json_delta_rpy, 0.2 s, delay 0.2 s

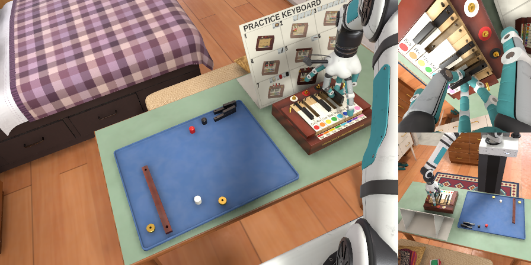R 585 -389 103, -5 1 -100, 6 -100 -1, 10, tips 0 -13 147, 98 -32 140, 8 10 147, -8 10 147, -97 -32 140. Base. Camera 46 195 826, 63 -14 -77, -36 -92 -13

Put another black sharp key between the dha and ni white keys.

{"arm": {"position": {"x": -0.7, "y": -0.2, "z": -4.3}, "rotation": {"roll": 0.1, "pitch": -0.8, "yaw": 0.0}, "grip": 0.00, "middle": {"middle_x": 0.9, "middle_y": 0.7, "middle_z": 0.1}}}
